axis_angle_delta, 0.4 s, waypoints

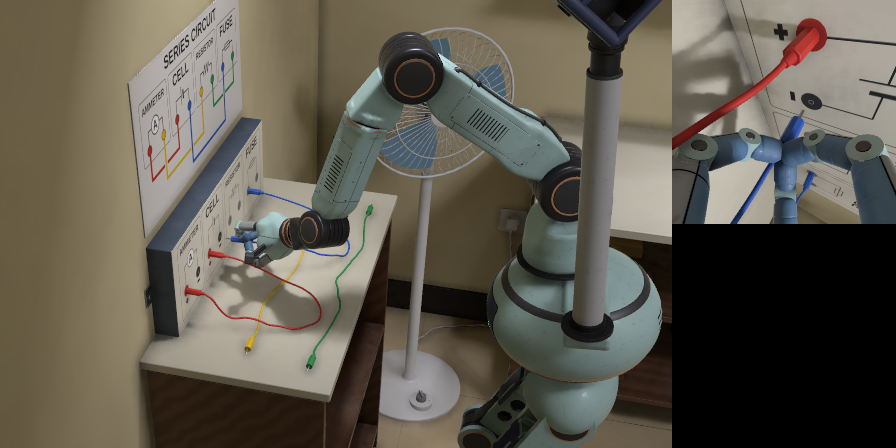R 596 29 76, 76 -42 -50, 21 -57 80, 0, tips 0 -9 133, 5 3 131, -7 6 133. Base. Camera 86 1525 1122, 18 -82 -54, -97 -22 2

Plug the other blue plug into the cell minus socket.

position: 1.0 0.3 0.1; rotation: -0.19 -0.96 0.22 3.1; gripper: 0.0; thumb: 0.0 0.8 -0.5; index: -0.8 -0.4 -0.6; middle: 1.1 -0.8 -0.9
base: 0.0 0.0 0.0
